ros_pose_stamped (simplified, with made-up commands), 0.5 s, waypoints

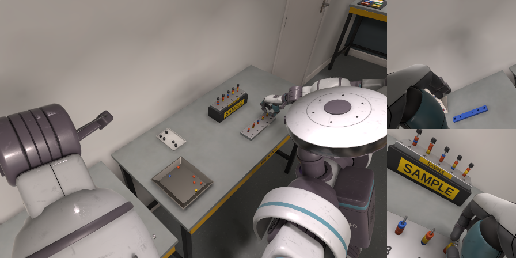R 439 -672 38, 9 -4 -100, 93 -34 10, 3, tips 24 41 133, 26 75 136, 9 54 92. L 502 515 675, 0 0 -100, -100 0 0, 119, tips 21 14 152, 30 -130 154, 6 -130 154. Base. Camera 100 610 1130, 41 -59 -70, -83 -56 -2
right_pose: {position: {x: 0.4389, y: -0.6718, z: 0.0384}, orientation: {x: 0.819, y: 0.571, z: 0.027, w: 0.040}}
right_gripper: {position: 0.0032}
right_thumb: {thumb_x: 0.0240, thumb_y: 0.0410, thumb_z: 0.1333}
right_index: {index_x: 0.0264, index_y: 0.0753, index_z: 0.1360}
right_middle: {middle_x: 0.0088, middle_y: 0.0538, middle_z: 0.0923}
left_pose: {position: {x: 0.5020, y: 0.5152, z: 0.6746}, orientation: {x: -0.707, y: 0.707, z: -0.001, w: 0.001}}
left_gripper: {position: 0.1190}
left_thumb: {thumb_x: 0.0214, thumb_y: 0.0135, thumb_z: 0.1519}
left_index: {index_x: 0.0299, index_y: -0.1296, index_z: 0.1536}
left_middle: {middle_x: 0.0058, middle_y: -0.1301, middle_z: 0.1545}
base: {forward: 0.0000, left: 0.0000, turn_left: 0.000}

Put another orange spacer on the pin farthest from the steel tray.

right_pose: {position: {x: 0.4428, y: -0.6507, z: 0.0763}, orientation: {x: 0.819, y: 0.571, z: 0.027, w: 0.040}}
right_gripper: {position: 0.0035}
right_thumb: {thumb_x: 0.0242, thumb_y: 0.0412, thumb_z: 0.1332}
right_index: {index_x: 0.0269, index_y: 0.0745, index_z: 0.1359}
right_middle: {middle_x: 0.0088, middle_y: 0.0541, middle_z: 0.0919}
left_pose: {position: {x: 0.5020, y: 0.5153, z: 0.6746}, orientation: {x: -0.707, y: 0.707, z: 0.000, w: 0.000}}
base: {forward: 0.0001, left: 0.0002, turn_left: 0.000}
